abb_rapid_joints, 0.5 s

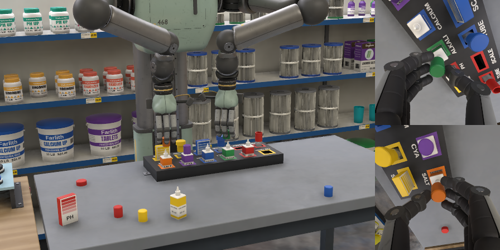R joints 89 21 -121 135 -68 -23 -150, 266 -103 134, 1 1 -100, 98 -18 0, 20, tips 0 -18 145, 23 14 146, 0 19 147, -23 13 146. L joints 84 25 -117 136 -71 -24 160, 267 114 130, 1 -1 -100, -80 60 -1, 20, tips 0 19 145, 23 -15 146, 0 -18 147, -23 -14 146. Torso joints 913. Base. Camera 1869 -569 608, -92 31 -25, 33 94 -3
T_ROB_R: MoveAbsJ [88.6,20.9,-120.5,135.4,-67.6,-22.6,-149.6], vmax, fine, tool0;
T_ROB_R: g_MoveTo 19.5;
T_ROB_R: Set_thumb [0.0,-17.9,144.9];
T_ROB_R: Set_index [23.0,14.1,146.1];
T_ROB_R: Set_middle [0.0,19.3,147.2];
T_ROB_R: Set_ring [-23.0,12.6,146.0];
T_ROB_L: MoveAbsJ [84.5,25.3,-117.3,135.5,-71.5,-24.4,160.4], vmax, fine, tool0;
T_ROB_L: g_MoveTo 19.7;
T_ROB_L: Set_thumb [0.0,18.9,145.0];
T_ROB_L: Set_index [23.0,-14.6,145.8];
T_ROB_L: Set_middle [0.0,-18.5,147.0];
T_ROB_L: Set_ring [-23.0,-14.3,145.9];
Set_torso [912.8];
Set_base [0.0,0.0,0.0];

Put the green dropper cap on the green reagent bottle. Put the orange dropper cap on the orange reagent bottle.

T_ROB_R: MoveAbsJ [87.8,21.2,-121.1,134.9,-67.2,-23.5,-150.4], vmax, fine, tool0;
T_ROB_R: g_MoveTo 5.1;
T_ROB_R: Set_thumb [0.0,-16.7,144.4];
T_ROB_R: Set_index [23.0,15.3,146.1];
T_ROB_R: Set_middle [0.0,15.2,146.1];
T_ROB_R: Set_ring [-23.0,13.7,146.0];
T_ROB_L: MoveAbsJ [83.8,26.1,-117.9,135.2,-71.0,-25.3,159.2], vmax, fine, tool0;
T_ROB_L: g_MoveTo 3.7;
T_ROB_L: Set_thumb [0.0,11.1,142.7];
T_ROB_L: Set_index [23.0,-12.9,145.7];
T_ROB_L: Set_middle [0.0,-10.5,145.0];
T_ROB_L: Set_ring [-23.0,-11.4,144.9];
